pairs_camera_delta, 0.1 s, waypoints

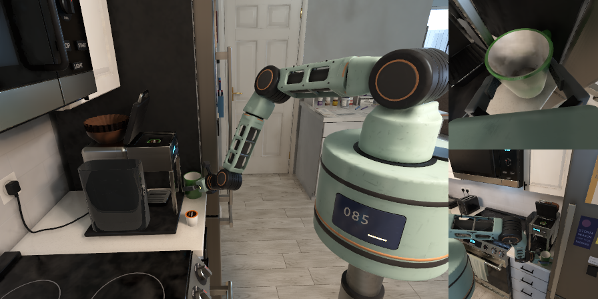R -135 154 1151, -66 18 73, 67 -29 68, 80. Camera 626, -2 -93 -38

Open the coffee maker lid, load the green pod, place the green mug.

position x=+0 y=+0 z=+0 grip=-40
